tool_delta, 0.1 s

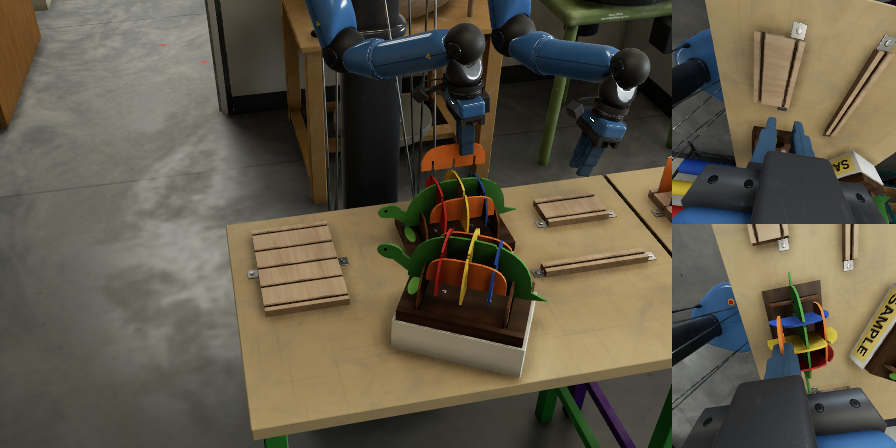R 242 816 1296, 9 100 -1, 19 -3 -98, 3. L 488 875 1308, -25 97 -5, 19 0 -98, 22. Base. Camera 1017, -1 61 79, 100 2 0

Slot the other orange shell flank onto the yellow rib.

R500500500500500500497 L500500500 B500500500
